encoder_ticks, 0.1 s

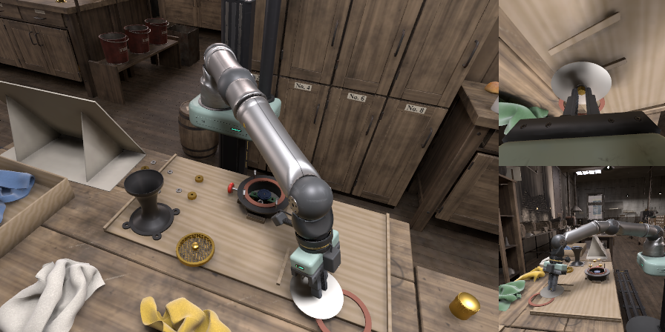R joints -29 76 34 33 -27 59 -26, 644 517 36, 13 29 -95, -94 34 -2, 13. Torso joints 538. Camera 1011 462 610, -74 -24 -62, -36 93 6
1717,2911,2439,2426,1737,2717,1756,13,538

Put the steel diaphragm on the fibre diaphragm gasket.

1718,2884,2440,2429,1742,2739,1759,0,538
